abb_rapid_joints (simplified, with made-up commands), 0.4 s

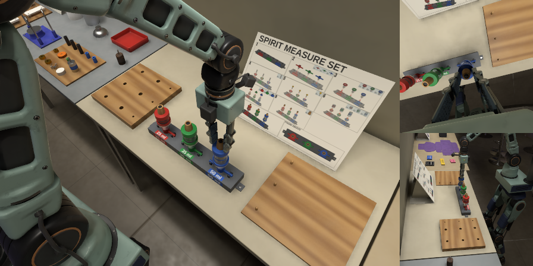R joints 7 16 -7 119 2 45 -8, 422 -94 1031, 0 -1 -100, -13 -99 1, 35. Torso joints 422. Base. Camera 72 -305 1587, 48 39 -78, 56 -83 -6
MoveAbsJ [7.3,15.8,-6.7,119.2,2.2,45.1,-7.6], v10, fine, tool0;
g_MoveTo 34.6;
Set_torso [421.9];
Set_base [0.0,0.0,0.0];

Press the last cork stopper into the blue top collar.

MoveAbsJ [7.2,14.2,-6.8,118.6,1.9,47.3,-7.4], v20, fine, tool0;
